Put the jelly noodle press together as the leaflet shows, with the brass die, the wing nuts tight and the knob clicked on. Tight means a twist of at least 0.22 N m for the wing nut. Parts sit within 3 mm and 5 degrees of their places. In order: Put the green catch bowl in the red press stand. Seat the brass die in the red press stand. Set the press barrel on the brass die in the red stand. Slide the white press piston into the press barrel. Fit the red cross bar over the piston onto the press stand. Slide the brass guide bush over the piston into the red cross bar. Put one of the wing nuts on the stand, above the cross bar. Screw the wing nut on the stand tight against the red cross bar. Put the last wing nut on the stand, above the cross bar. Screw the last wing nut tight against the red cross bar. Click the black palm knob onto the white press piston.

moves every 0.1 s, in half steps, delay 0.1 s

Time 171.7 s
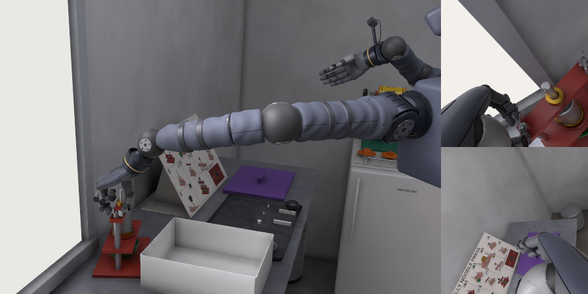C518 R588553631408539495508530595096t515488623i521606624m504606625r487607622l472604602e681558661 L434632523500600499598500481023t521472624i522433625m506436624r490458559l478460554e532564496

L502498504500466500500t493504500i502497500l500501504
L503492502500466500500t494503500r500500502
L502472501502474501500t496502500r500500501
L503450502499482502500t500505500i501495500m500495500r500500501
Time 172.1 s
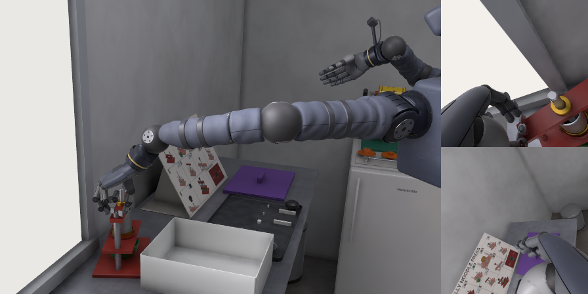C518 R588553631408539495508530595096t515488623i521606624m504606625r487607622l472604602e681558661 L435631524501600500600499505031t513476624i524430625m506431625r490460565l478461560e532564497

L511430505499492502500t502512500i500488500m500487500e510470485
L523428516499502504500t502514500i500486500m500485500e519454476
L550456537500510510500i499490500e529430469
L574488555501516516500e534424468
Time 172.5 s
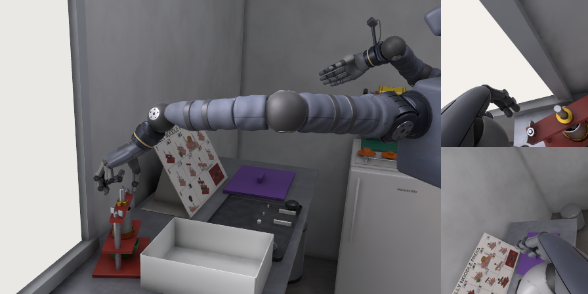C518 R588553631408539495508530595096t515488623i521606624m504606625r487607622l472604602e681558661 L438617527497600500600503509056t515488625i524417625m506418625r490460566l478461560e534557494

L586504561501518516500e535432473
L590508564501518516500
L589510565501518516500
L586510566503518514500
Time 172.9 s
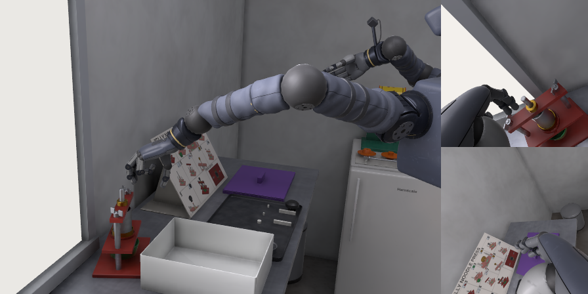C518 R588553631408538495508530595096t515488623i521606624m504606625r487607622l472604602e681558661 L456617540484599501599516495061t515491624i524415625m506415625r490460566l478461560e541542488

L584510565501518513500
L584512562499518512500
L583516564498516511500
L583518564497516508500
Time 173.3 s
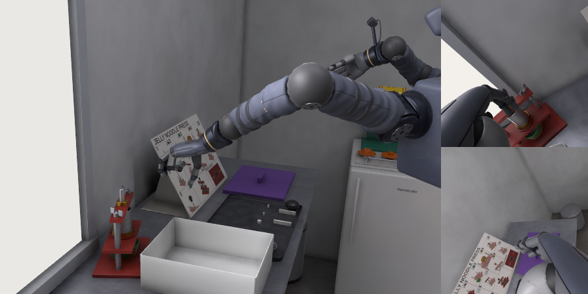C518 R588553631408539495508530595096t515488623i521606624m504606625r487607622l472604602e681558661 L474619554474597504595526483062t515491624i524415625m506415625r490460566l478461560e544541484

R500500500 L583522564494516505500
L581524562492516504500
L578526563492516502500
L576530562491516499500
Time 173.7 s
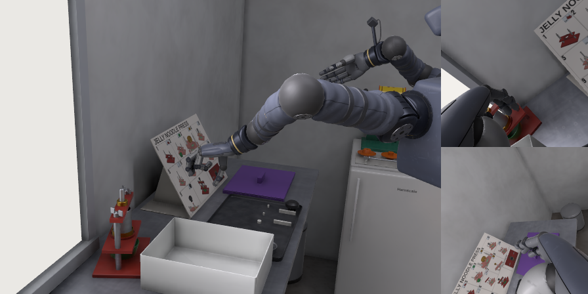C518 R588553631408539495508530595096t515488623i521606624m504606625r487607622l472604602e681558661 L492624567470595503591529470062t515491624i524415625m506415625r490460566l478461560e540547487

L578534560489516498500
L578536560488516497500
L576534562487516494500
L576536562487514494500
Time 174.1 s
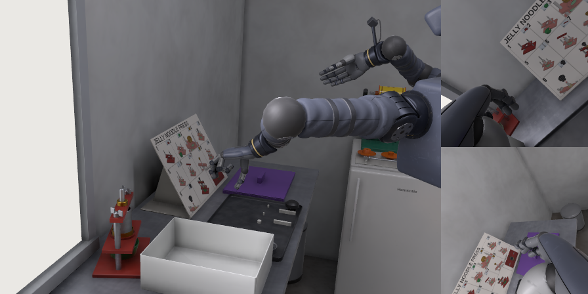C518 R588553631408539495508530595096t515488623i521606624m504606625r487607622l472604602e681558661 L509632581472596498587525457062t515491624i524415625m506415625r490460566l478461560e534561494

L575536561486514495500
L576536562488514497500
L578536560489514495500
L578536560487516494500
